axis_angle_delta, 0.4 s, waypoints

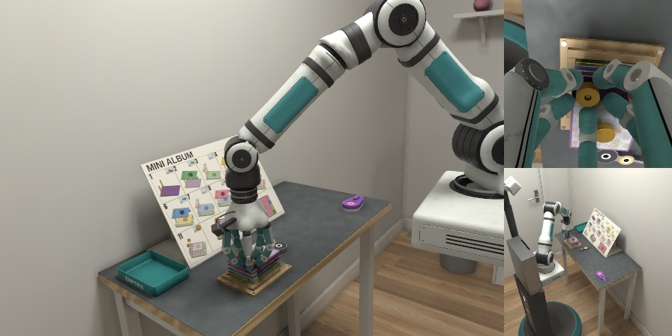R 481 363 872, 0 0 -100, 60 -80 0, 28, tips 0 -21 146, 20 -7 147, 13 18 147, -13 18 146, -20 -6 146. Base. Camera -28 1002 1339, 58 -76 -29, -81 -58 -7

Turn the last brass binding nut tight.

position: -0.1 0.0 0.0; rotation: 0.01 0.00 1.00 48.2; gripper: 2.8; thumb: 0.0 -0.1 0.0; index: 0.1 -0.1 0.0; middle: -0.1 -0.1 0.1; ring: 0.0 0.0 0.0; little: -0.1 0.0 0.0
